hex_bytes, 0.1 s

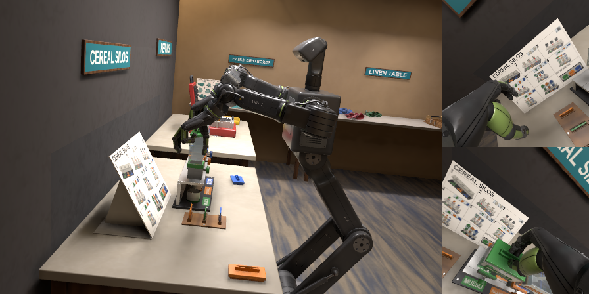R -58 288 1566, 0 100 0, -100 0 8, 8, tips 14 35 125, 24 57 126, 6 58 126, -10 42 56, -22 42 51. L -66 315 1298, 0 100 0, 100 0 -5, 67, tips 15 -6 125, 24 -88 126, 6 -88 126, -10 -40 66, -22 -40 59. Base. Camera 605, 2 22 97, 99 -10 0

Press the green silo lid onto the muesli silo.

7FF7FD825800800800FFF8008008008008008008008008008008008008008008008008057FE8008008004CE800800800800800800800800800800800800800800800800800800
